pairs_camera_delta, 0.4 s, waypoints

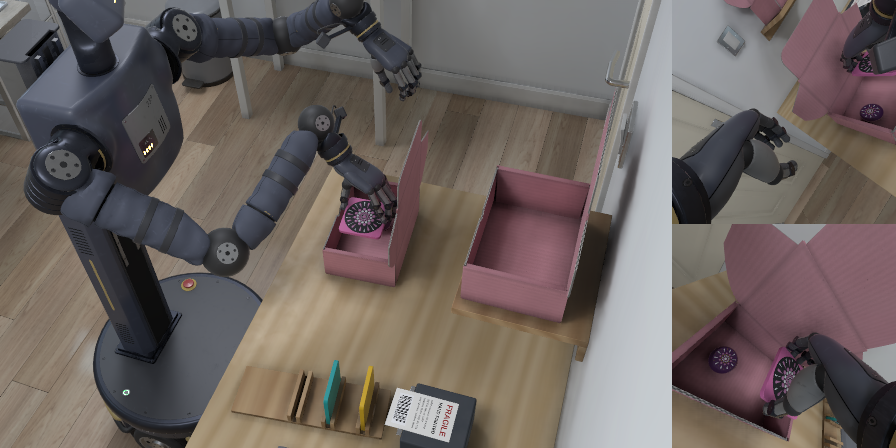R 65 -32 1624, 0 80 60, 95 18 -24, 85, tips 16 -1 124, 21 98 125, 4 98 125, -13 93 121, -27 94 107. L 133 -294 1700, 26 65 72, -68 -41 61, 30, tips 15 -24 125, 21 -69 125, 4 -69 125, -12 -69 121, -27 -71 109. Base. Camera 1313, -6 -67 -74

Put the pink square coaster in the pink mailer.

R: position x=+6 y=+33 z=+33 rotation rx=+0.1 ry=+0.1 rz=+0.0 grip=-15 thumb thumb_x=+0 thumb_y=+24 thumb_z=+1 index index_x=+0 index_y=-14 index_z=+2 middle middle_x=+0 middle_y=-8 middle_z=+1 ring ring_x=+0 ring_y=+0 ring_z=+1 little little_x=+0 little_y=+0 little_z=+0 | L: position x=+0 y=+0 z=+0 grip=-1 thumb thumb_x=+0 thumb_y=+0 thumb_z=+0 index index_x=+0 index_y=+0 index_z=+0 middle middle_x=+0 middle_y=+0 middle_z=+0 ring ring_x=+0 ring_y=+0 ring_z=+0 little little_x=+0 little_y=+0 little_z=+0 | base forward=+0 left=+0 turn_left=+0.0
